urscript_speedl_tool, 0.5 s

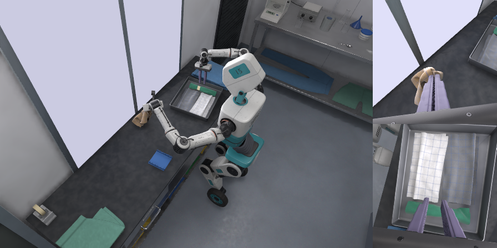R 218 1482 1648, 5 98 -19, -90 12 41, 30. L -177 1383 1249, -20 76 62, 95 0 32, 2. Base. Camera 1639, 4 78 62, 100 -6 0

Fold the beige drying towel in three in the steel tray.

speedl(in_tool([0.080, -0.035, -0.059, -0.19, 0.43, 0.05]), a=5) # right
rq_move(203) # right
speedl(in_tool([0.106, 0.058, -0.115, -0.33, 0.10, 0.37]), a=5) # left
rq_move(255) # left
set_base([0.000, 0.000, 0.000])
